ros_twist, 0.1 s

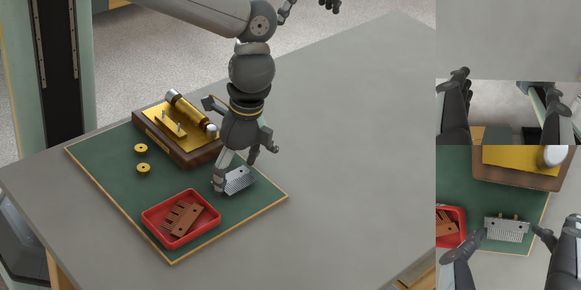R 602 57 40, -1 0 -100, -28 96 0, 84, tips 0 -52 145, 23 99 132, 0 50 147, -23 98 133. L 375 417 178, 0 0 -100, 0 -100 0, 126, tips 0 76 145, 23 -74 147, 0 -74 147, -23 -74 147. Base. Camera 1219 -528 830, -57 50 -65, 59 80 8

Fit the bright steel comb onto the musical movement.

right_twist: {linear: {x: -0.002, y: 0.000, z: -0.044}, angular: {x: 0.00, y: 0.00, z: 0.00}}
right_gripper: {position: 0.085}
right_thumb: {thumb_x: 0.000, thumb_y: 0.000, thumb_z: 0.000}
right_index: {index_x: 0.000, index_y: 0.000, index_z: 0.000}
right_middle: {middle_x: 0.000, middle_y: 0.000, middle_z: 0.000}
right_ring: {ring_x: 0.000, ring_y: 0.000, ring_z: 0.000}
left_twist: {linear: {x: 0.000, y: 0.000, z: 0.000}, angular: {x: 0.00, y: 0.00, z: 0.00}}
left_gripper: {position: 0.126}
left_thumb: {thumb_x: 0.000, thumb_y: 0.000, thumb_z: 0.000}
left_index: {index_x: 0.000, index_y: 0.000, index_z: 0.000}
left_middle: {middle_x: 0.000, middle_y: 0.000, middle_z: 0.000}
left_ring: {ring_x: 0.000, ring_y: 0.000, ring_z: 0.000}
cmd_vel: {linear: {x: 0.000, y: 0.000}, angular: {z: 0.00}}
